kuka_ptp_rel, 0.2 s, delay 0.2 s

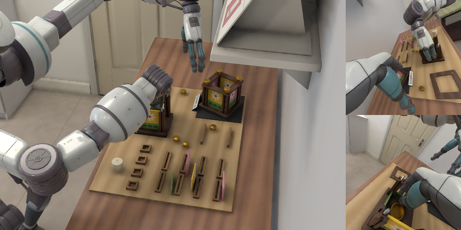R joints 123 5 -77 85 109 -69 -34, 621 304 54, -5 5 -100, -36 93 6, 2, tips 21 47 153, 33 70 154, 9 68 155. L joints 24 102 25 98 125 -68 -33, 652 513 167, 0 -2 -100, -72 70 -1, 119, tips 21 14 152, 30 -130 154, 6 -130 154. Torso joints 284. Base. Camera 1351 -858 1114, -39 68 -62, 87 49 0

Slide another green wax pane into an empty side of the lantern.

R: GRIP(8.9)
R: SET_thumb({thumb_x 0.0, thumb_y -4.0, thumb_z 0.1})
R: SET_index({index_x 0.1, index_y 3.2, index_z 0.0})
R: SET_middle({middle_x -0.5, middle_y 3.7, middle_z 0.0})
